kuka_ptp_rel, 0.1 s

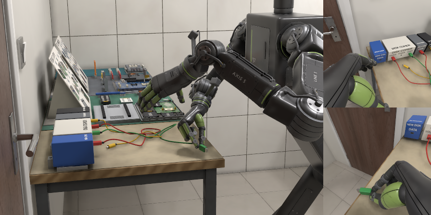R joints 33 21 -69 121 17 -62 83, 341 117 37, -15 62 -77, 97 23 0, 0, tips 15 37 125, 17 53 126, 7 45 62, -10 43 56, -22 42 51. L joints 36 56 -22 122 68 -71 58, 466 189 202, 1 -58 -82, -100 -2 0, 96, tips 15 12 123, 21 -106 124, 4 -106 125, -13 -107 122, -28 -104 102. Torso joints 440. Base. Camera 688 1448 515, -17 -95 -25, -98 18 -2

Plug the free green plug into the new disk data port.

R: PTP_REL {A1 -0.30, A2 -0.24, A3 1.13, A4 -0.25, A5 0.69, A6 -0.27, A7 1.18}
